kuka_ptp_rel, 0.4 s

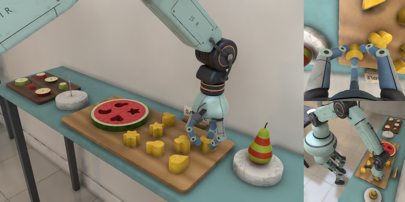R joints 39 49 77 7 47 -89, 453 -379 48, 1 0 -100, 70 72 1, 29, tips 0 -22 147, 20 12 146, -20 12 146. Torso joints 279. Base. Camera -213 -426 489, 86 27 -44, 29 -96 0

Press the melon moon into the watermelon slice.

GRIP(10.1)
SET_thumb({thumb_x 0.0, thumb_y 5.0, thumb_z -2.4})
SET_index({index_x -5.8, index_y -3.9, index_z -3.4})
SET_middle({middle_x 6.5, middle_y -3.6, middle_z -3.3})
